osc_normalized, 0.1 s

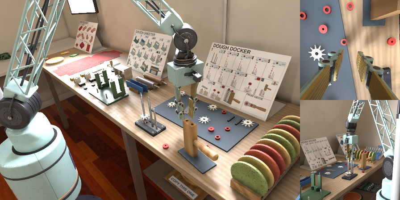R 577 -431 101, -1 2 -100, -95 31 1, 36. Camera -23 -1017 672, 50 71 -50, 76 -63 -13

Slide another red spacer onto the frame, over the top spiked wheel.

[0.019, -0.043, -0.062, 0.000, 0.000, 0.000, 0.59]
